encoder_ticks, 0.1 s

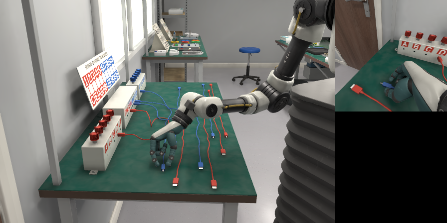R joints -3 22 102 25 -50 42, 478 -300 19, 24 47 -85, 89 -46 0, 10, tips 15 29 124, 15 64 125, 6 44 74, -10 40 66, -21 39 59. Torso joints 387. Base. Camera 842 461 507, -42 -84 -35, -89 45 -1
2013,2296,3211,2332,1479,2523,10,15,29,124,15,64,125,6,44,74,-10,40,66,-21,39,59,387,0,0,2048

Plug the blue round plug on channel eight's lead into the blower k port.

2013,2290,3200,2331,1488,2516,10,15,29,124,15,64,125,6,44,73,-10,40,66,-21,39,59,387,0,0,2048
